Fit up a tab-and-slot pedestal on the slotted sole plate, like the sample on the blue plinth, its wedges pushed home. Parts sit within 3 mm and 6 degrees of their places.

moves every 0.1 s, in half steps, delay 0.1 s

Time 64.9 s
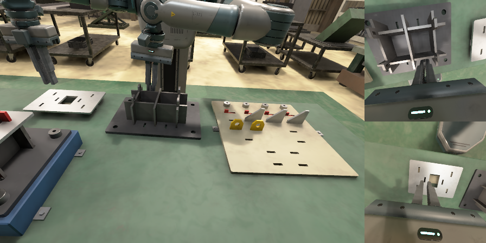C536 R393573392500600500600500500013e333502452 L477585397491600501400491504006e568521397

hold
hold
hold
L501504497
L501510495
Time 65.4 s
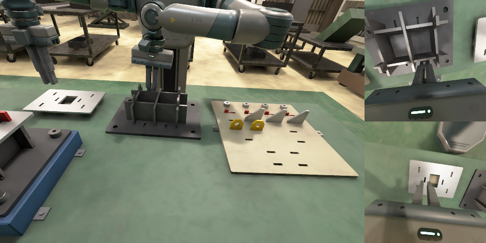C536 R393573392500600500600500500013e333502452 L477586397491600501400491504006e568522397

L501514495
L502512499
L504506500
L505502501
L508500502
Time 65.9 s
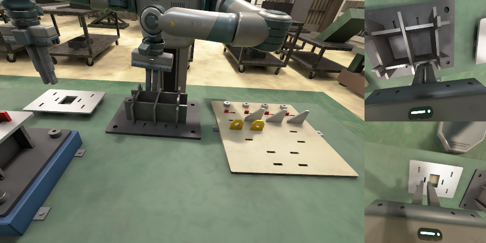C536 R393573392500600500600500500013e333502452 L477588397491600501400491504006e568523397

L510500501
L511502503
L510502501499500498500
L506502503500500496500
L504502502499500491500
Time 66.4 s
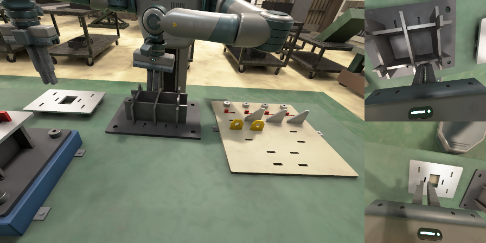C536 R393573392500600500600500500013e333502452 L478589397491600501400491504006e569524398

L502506503499500487500
L499506503499500487500
L499506503499500487500
L499504503
L501502502499500494500
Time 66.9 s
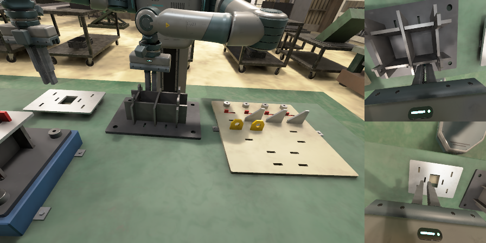C536 R393573392500600500600500500013e333502452 L478590397499600500400499504006e563522397

hold
L501500502
hold
hold
L501500502500500500512
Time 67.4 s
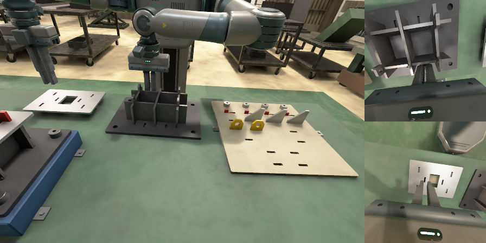C536 R393573392500600500600500500013e333502452 L478590397500600500400500504006e562522396

hold
hold
hold
L501482502
L501452502
L505416501500498500500
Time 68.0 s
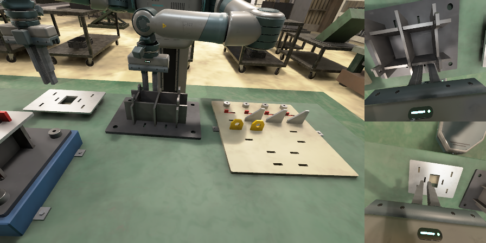C536 R393573392500600500600500500013e333502452 L477590397500600500400500504018e562521396

L513384499500494500500
L533374497500486500500
L559382491500472500500
L584408486500460500510
L601436483500452500500
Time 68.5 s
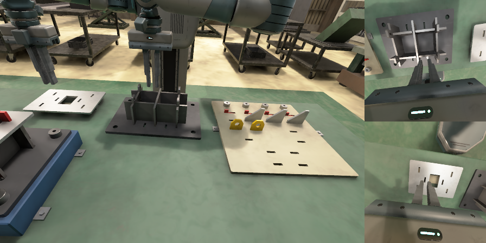C536 R393573392500600500600500500013e333502452 L483569396500600500400500495018e569508397

L607462482500450500500e599478528
L612480482500448500500e602486533
L612492482502448499500
L612502482502446499500
L612506482502446499500
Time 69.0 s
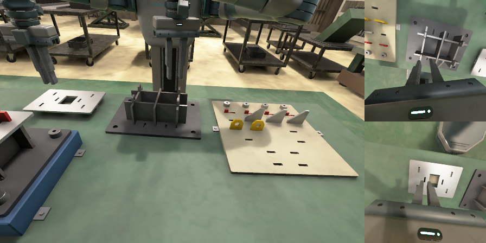C536 R393573392500600500600500500013e333502452 L503563392499600500408500461028e589506403

L612508482499446498500
L611508480499446498500
L611508480499446498500
L610508483500448500500
L610510483500448500500e581504557
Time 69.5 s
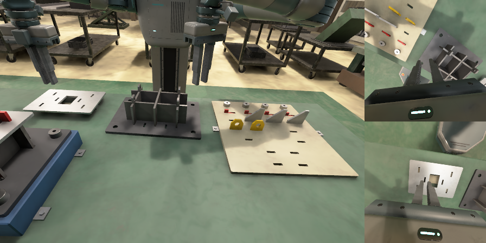C536 R393573392500600500600500500013e333502452 L524564387500600500428500431028e607507413

L612510482500448500500
L612508482499446498500
L611508480499446498500
L611510480499446498500
L611516480500448500500
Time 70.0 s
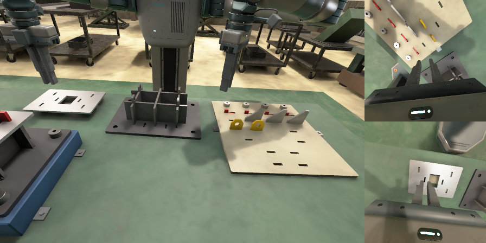C536 R393573392500600500600500500013e333502452 L546566383500600500457500410028e621508424

L611522480500448500500
L609532481500448500500
L606546483499448498500
L589568486499456498500
L562590492499470498500e520536527
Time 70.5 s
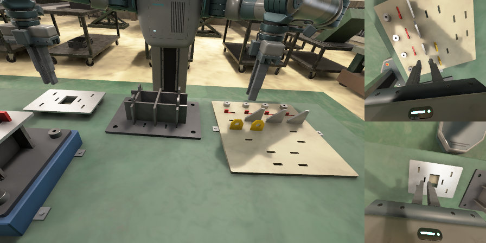C536 R393573392500600500600500500013e333502452 L567573379500600500491500400028e631513435

L536596495e512536516
L515588498500492500500
L505564501
L501536502
hold
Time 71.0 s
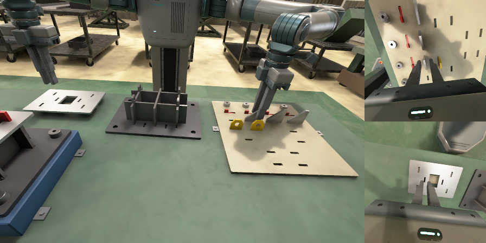C536 R393573392500600500600500500013e333502452 L573589377500600500501500400028e633519437

hold
hold
hold
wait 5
L498498501500500500472
hold
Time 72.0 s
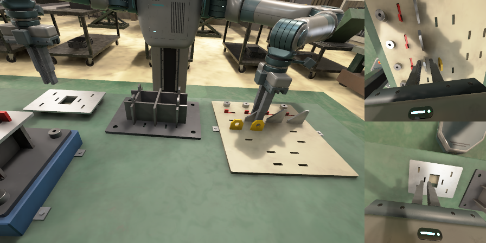C536 R393573392500600500600500500013e333502452 L573590378500600500501500400013e633519437

hold
L501498502
L501482502
L498454501
L488420500498496501500
L473390497498488501500
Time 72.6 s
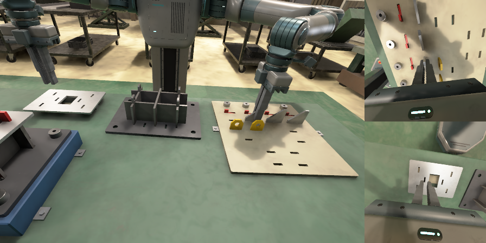C536 R393573392500600500600500500013e333502452 L572587377500600501501501400006e633517437

Re502498496 L451378496500478500500e472446463
L427380494501466502500
L406396490501458502500
L394416488501452502500
L387438489501450502500
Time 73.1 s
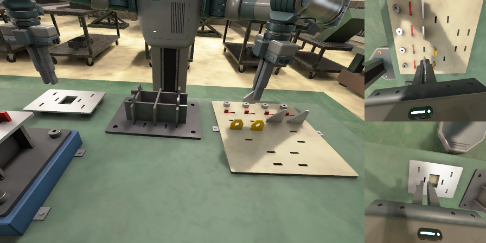C536 R393573392500600500600500500013e333502452 L561566376499600500520500402006e625508428

L386452487501448502500
L385466488500448504500e423472436
L386472487500448504500e420476438
L386476487500448504500e420478442
L386478487502448503500
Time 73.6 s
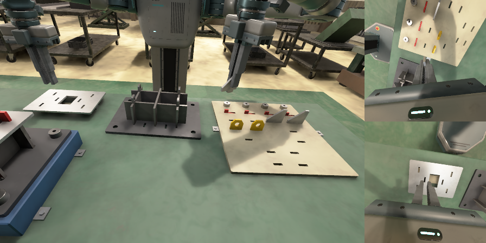C536 R393573392500600500600500500013e333502452 L538558373498600500552501415006e610502416

L385480488502448503500
L386480487502448503500
L385480488502448503500
L386478487502448503500
L386480487502448503500e405482460
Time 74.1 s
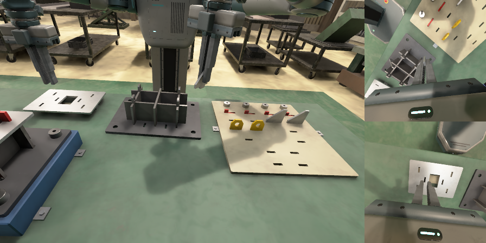C536 R393573392500600500600500500013e333502452 L516554370496600501578504438006e592499406

L386484487502448503500e403480464
L386492487502448503500
L386500487502448503500
L388520486502448503500
L391544487502448503500
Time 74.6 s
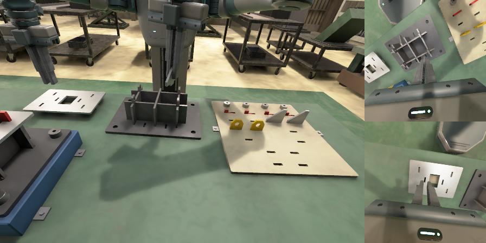C536 R393573392500600500600500500013e333501452 L493552367494600501595506469006e573496399

L403574489502454503500
L423604491502464503500e434554482
L449622495500476504500
L471630498499486503500
L489618502
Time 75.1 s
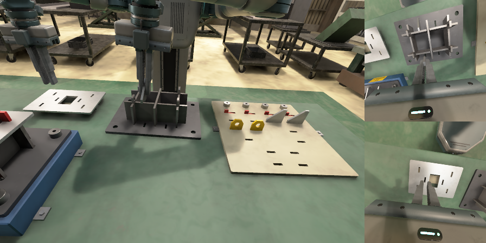C536 R393573392500600500600500500013e333502452 L477569365492600501600508495006e561506396

L498598504
L500568504
hold
hold
hold
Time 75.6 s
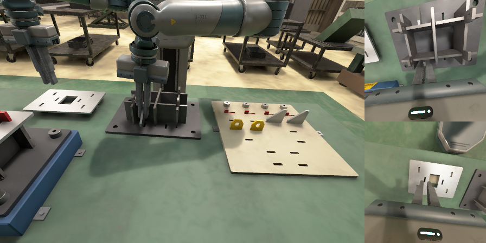C536 R393573392500600500600500500013e333502452 L476586365492600500600508497006e561515396

hold
L503498501
hold
L502502503
L504508507
L504512507
L503512505
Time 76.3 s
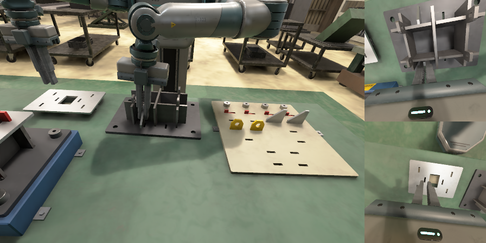C536 R393573392500600500600500500013e333502452 L476587365492600500600508496006e561515396

L502510503
L504506502
L506502503
L510502501
L513502502
